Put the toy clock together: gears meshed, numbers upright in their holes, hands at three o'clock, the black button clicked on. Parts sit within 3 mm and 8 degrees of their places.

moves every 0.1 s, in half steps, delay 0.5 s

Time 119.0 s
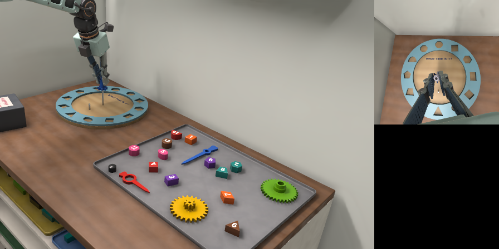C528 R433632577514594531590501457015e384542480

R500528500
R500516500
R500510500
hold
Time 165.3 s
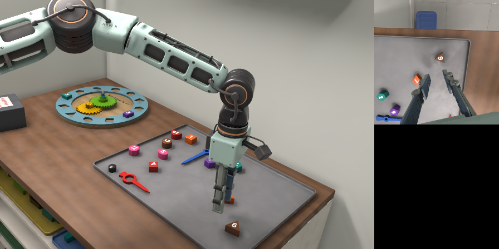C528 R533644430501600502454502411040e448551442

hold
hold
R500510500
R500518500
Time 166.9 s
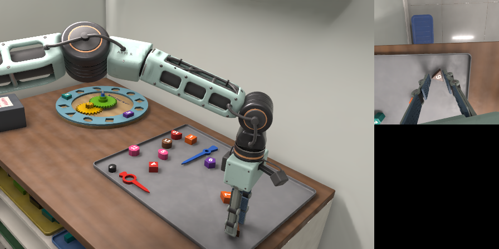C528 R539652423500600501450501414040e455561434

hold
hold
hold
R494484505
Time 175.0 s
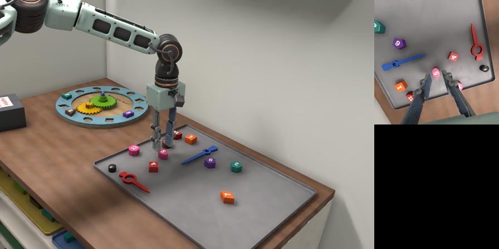C528 R493646498500600501426500433035e412550475

R498522501
R500522500
R500516500
R501508502
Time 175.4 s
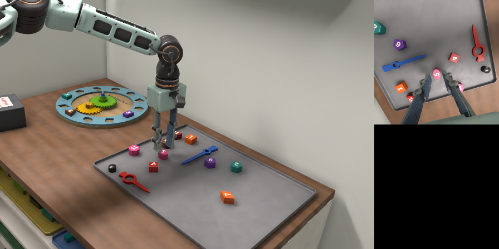C528 R494647497500600501426501433035e412550475

R500504500
hold
hold
R501498502500500500465
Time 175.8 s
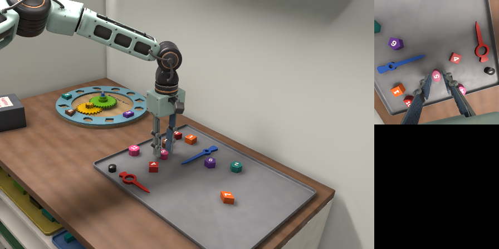C528 R493651497500600501426501433035e413552475

hold
R500500500
hold
hold
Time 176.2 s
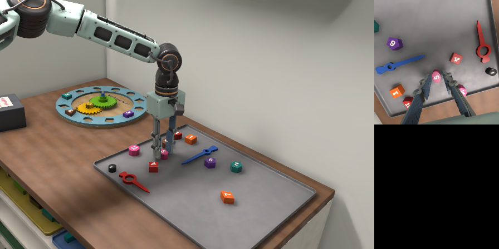C528 R493652497500600501426501433035e413553475

hold
hold
hold
R495486503
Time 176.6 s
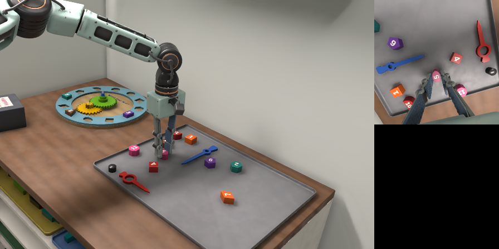C528 R493652498500600501426501433025e413553475

R485470509e485486505
R465464525500498500500e466482512
R444470542500496500500e450478515
R427476552498496501500e440480517
R422482555498496501500e437484516
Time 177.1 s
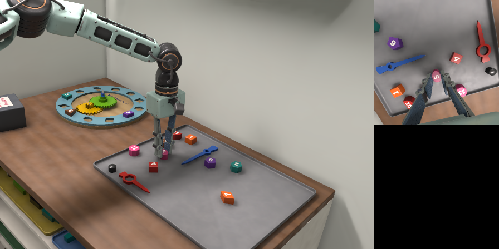C528 R493652498500600501426501433024e413553475

R421486557500496500500e436486515
R419488558500496500500
R417490559498496501500
R417494559498496501500
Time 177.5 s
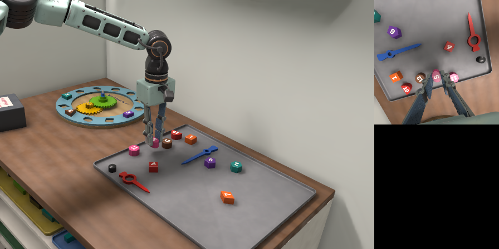C528 R484644504500600501427501431024e405548477

R417494559500494500500
R417496559e446502508
R417498559501496502500e448508507
R419502558500496500500
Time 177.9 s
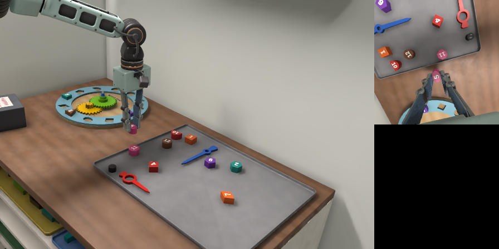C528 R466641517501600501429501429024e391545480

R424504556500496500500
R431508550500496500500
R449512537501496502500
R467514524
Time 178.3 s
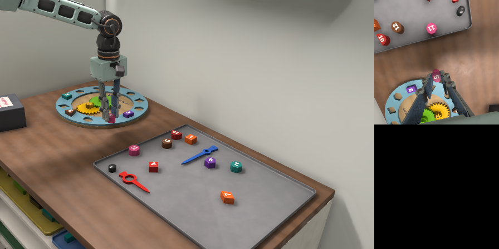C528 R447640530501600500432501427024e378544482

R485510511
hold
R498500501
hold
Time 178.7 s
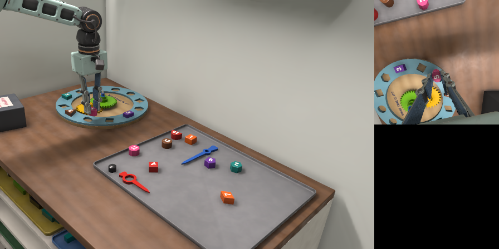C528 R431642541501600500434500424024e370546483

R500502500
R500514500499500498500
R500526500
R500524500
R500518500e495514503
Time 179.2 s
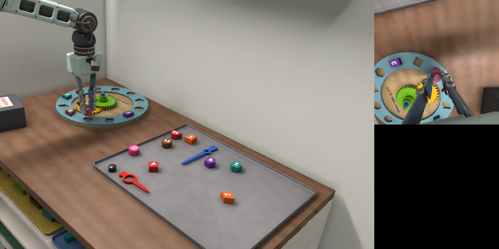C528 R427643543500600500435500424024e368548483

R500514500
R500512500
hold
R500502500
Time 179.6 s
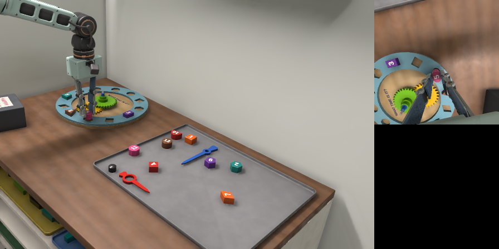C528 R427647543501600500435500424024e368549483

hold
hold
R500502500500500500510
R500502500500500500508
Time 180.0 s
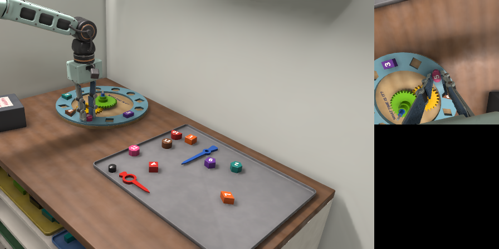C528 R427650543501600500435501424024e368552484

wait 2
R500488500
R501468497
R516460482500506500500
R541464456500516500500
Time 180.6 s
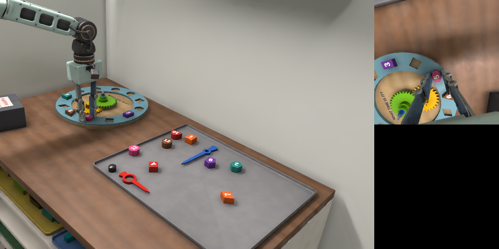C528 R427650543501600500435501424032e368552484

R561476433500522500500e515472491
R572484424500526500500e521478492
R576492418500528500500e531482494
R576496418500528500500e535486495
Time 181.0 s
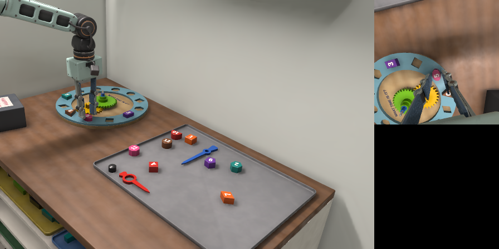C528 R428646543501600500434501425032e368550484

R576498418500528500500e539490495
R575500420500528500500e544494495
R574502418500528500500e548498495
R574504418498528501500e553502495
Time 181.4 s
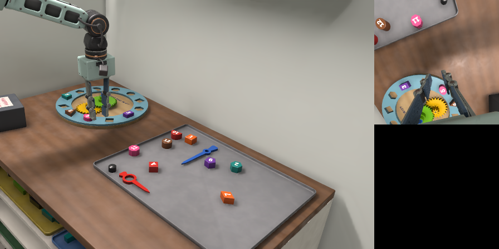C528 R442641528501600501422501437032e371544481

R574506418498528501500e557504493
R576508418500528500500e560508492
R573510421500526500500e559512490
R567514426500526500500e558514488
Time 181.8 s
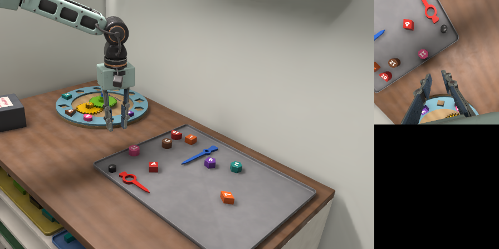C528 R459640510501600501410501456032e379541480

R556518440500522500500e550516490
R543520455499516498500
R525516473499508498500
hold
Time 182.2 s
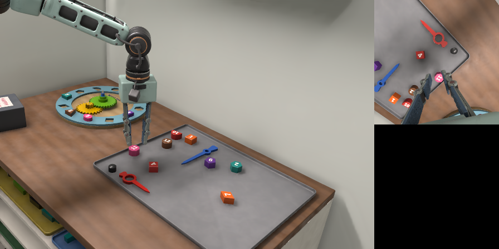C528 R476642492500600501403500476032e392542479

hold
hold
hold
R500510500
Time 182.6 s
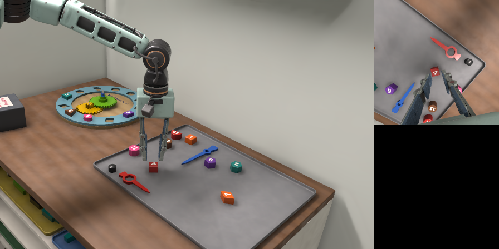C528 R487646480500600501400500490032e404545476

R500518500500502500500
R501524502
R501522502
R500516500
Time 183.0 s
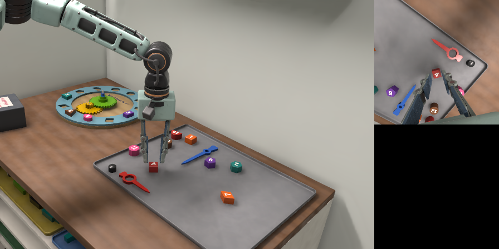C528 R488646480500600501400501491032e405546476

R499508498
hold
R500502500
R501500502500500500468
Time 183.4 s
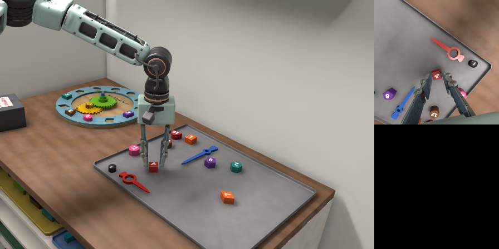C528 R488650480500600501400500491032e406547477

R500500500
hold
hold
hold
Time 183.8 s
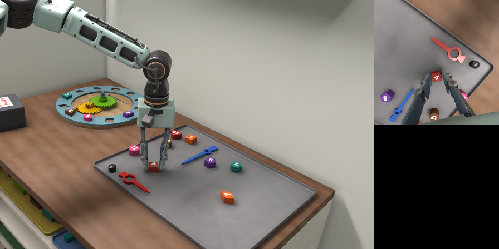C528 R488652480500600501400501491032e406548477

hold
hold
hold
R499482503500494500500
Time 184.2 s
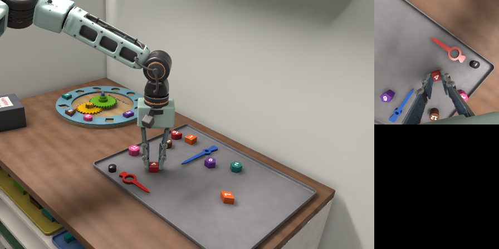C528 R488652480500600501400500491025e406548477

R495466509500486500500
R486464522500472500500e480480500
R479472534500456500500e477482502
R475478541500446500500e476482500
R472482544500440500500e478482499
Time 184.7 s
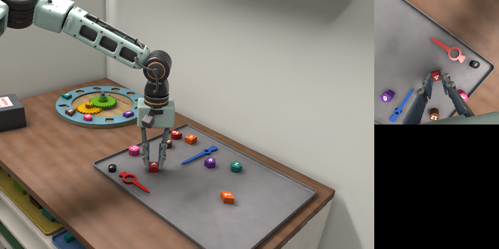C528 R488652480500600500400500491024e406548477

R470486545500438500500e480484500
R470488545501440502500
R472490544501440502500
R474494543500440500500
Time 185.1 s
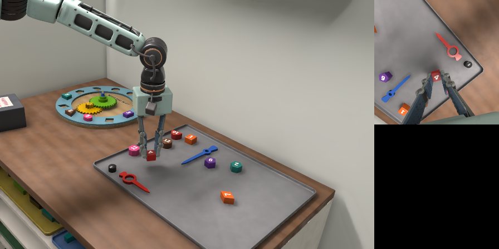C528 R484644485501600501406501465024e402544477

R472494544500440500500
R472494544500440500500e486496502
R472496544500438500500e484498503
R471498542500440500500
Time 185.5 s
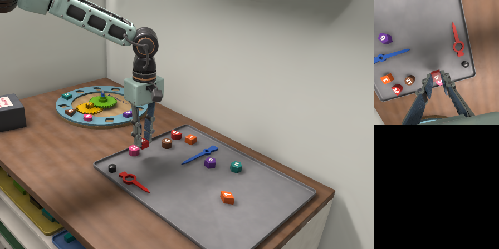C528 R477641496500600501437501423024e397539476

R471496542500440500500
R472496544500440500500
R472498544500440500500
R472498544501440502500e495502503
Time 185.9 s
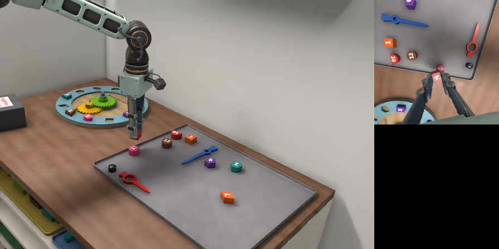C528 R471640505500600501473501404024e395538476

R472498544501440502500
R474500543502440499500
R474502543502440499500
R472502544500440500500
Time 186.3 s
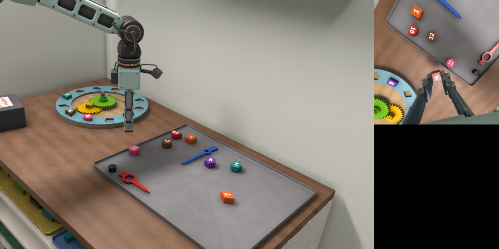C528 R465640515500600500519500402024e393537476

R471502542500440500500
R474502543502440499500e499512507
R474504543502440499500
R472508544500440500500
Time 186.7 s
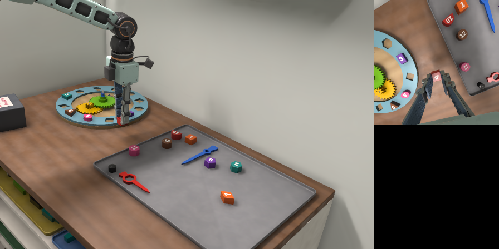C528 R458639524500600501562501421024e392537477

R475508541500444500500
R478510537501450502500
R481512529501460502500
R487514519502472499500
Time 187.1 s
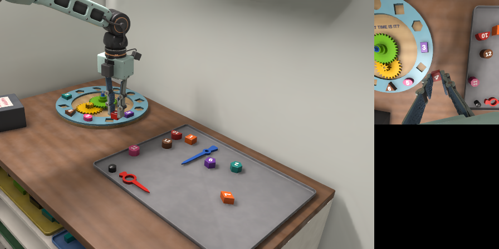C528 R452640534500600501591501458024e391539477

R494508512502484499500
R497502504
hold
hold
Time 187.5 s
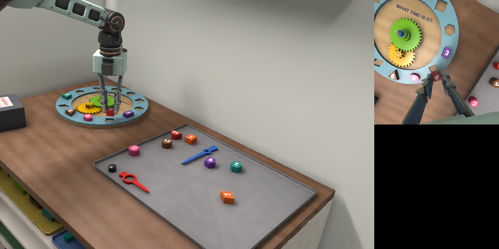C528 R447642542499600500600501498024e393543479

R500512500
R500526500
R500526500
R500518500
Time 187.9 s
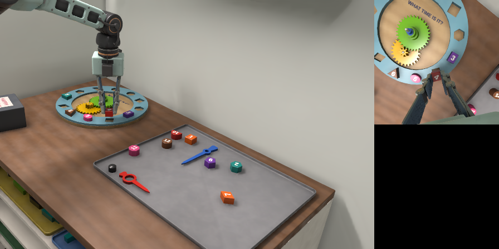C528 R445644544499600501600501508024e393544479

R500514500
R500512500
R500508500
hold
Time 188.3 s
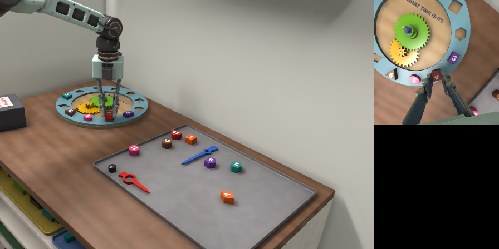C528 R445647544499600501600501508024e393546480

hold
R500500500500500500510
R500500500500500500508
hold
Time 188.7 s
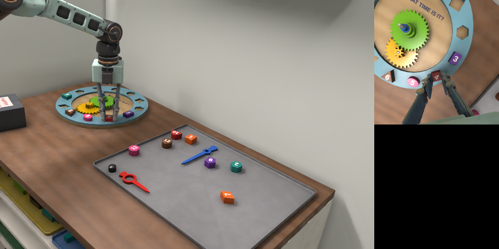C528 R445650544499600501600501508024e394547480

hold
R502490499e492500502
R504472498e495490498
R514464482
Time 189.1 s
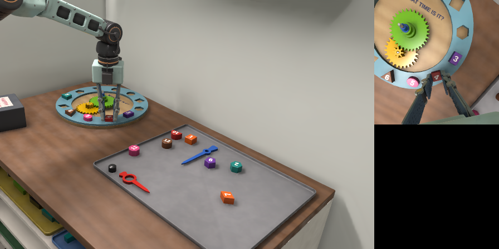C528 R445650544499600501600501508031e394547480

R539468457498498501500
R560478436497496499500
R570486429497496499500
R571490425498496501500e533480480
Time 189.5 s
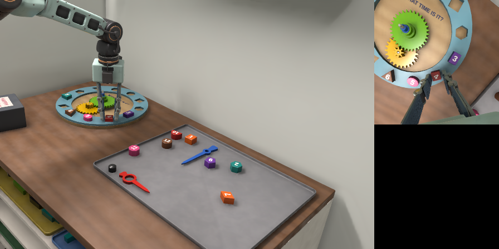C528 R445647544499600501600501508032e393546480

R573494421497496499500
R574494423497496499500
R572496424496496500500
R574498423496496500500
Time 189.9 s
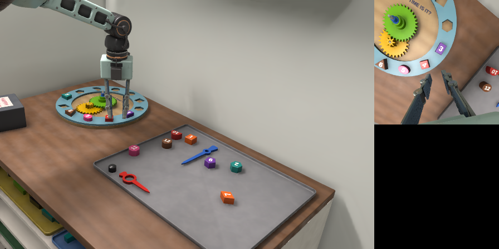C528 R455642534500600500600500510032e396541477

R572498424497496499500e541500479
R572500424497496499500e541502479
R574500423497496499500e544504475
R574500423497496499500e547508473
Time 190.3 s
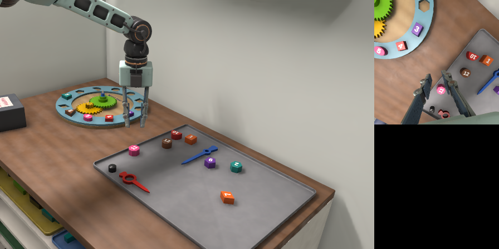C528 R472641517500600499599500513032e404536472

R572502422497496499500e548510471
R572504424497496499500e550514470
R574504423497496499500e551518467
R574504423497496499500e550522465
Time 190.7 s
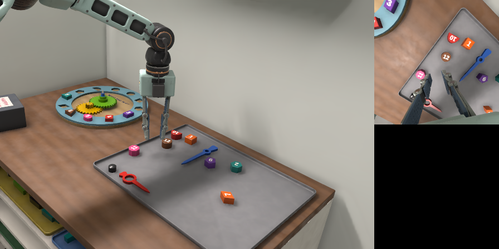C528 R488641500500600497599501516032e414536467

R572504424e551526463
R572506424499496498500e553530462
R574508423497496499500e554536455
R571510426497496499500e552540451
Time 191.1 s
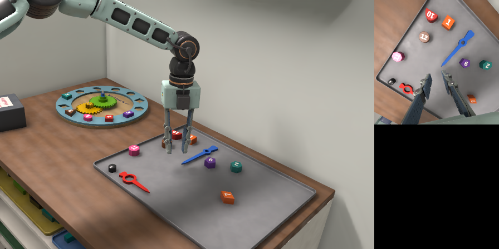C528 R505641483500600495598501519033e425539461

R567512431499496498500
R555514443499498498500
R538516460499498498500
R524514475
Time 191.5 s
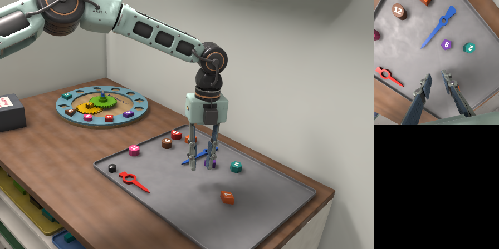C528 R521642466501600494598501522032e438545453

R510506489
hold
hold
hold
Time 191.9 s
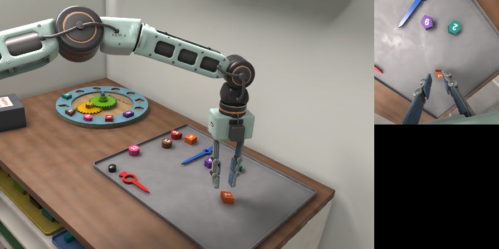C528 R535645453501600492597501524032e449555442

R501510502
R501518502500498500500
R500524500
R500524500
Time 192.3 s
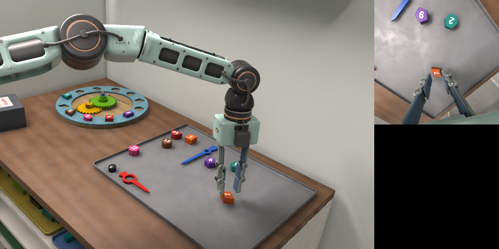C528 R537646450502600492597500525032e452558439

R500518500
R500508500
hold
hold
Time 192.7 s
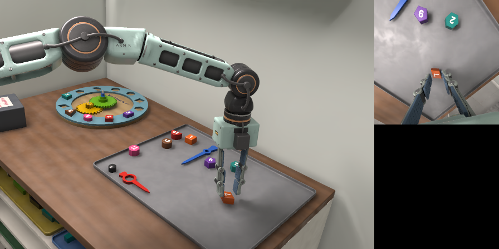C528 R537649451502600492597500526032e452559439

hold
R500500500500500500468
hold
hold
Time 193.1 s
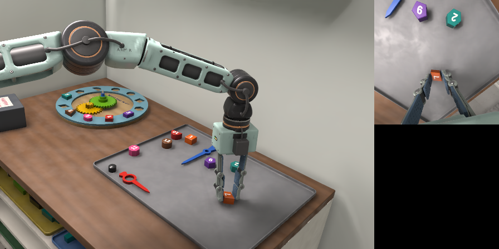C528 R537652451502600492597500526032e452561439

hold
hold
hold
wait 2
R495484504500502500500
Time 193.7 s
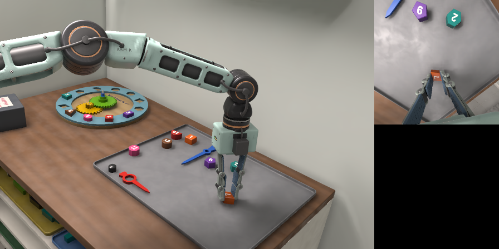C528 R537652451502600492597500526024e452561439

R488468512500506500500
R466464531498518501500
R443472549498532501500
R428478563498538501500e444454560
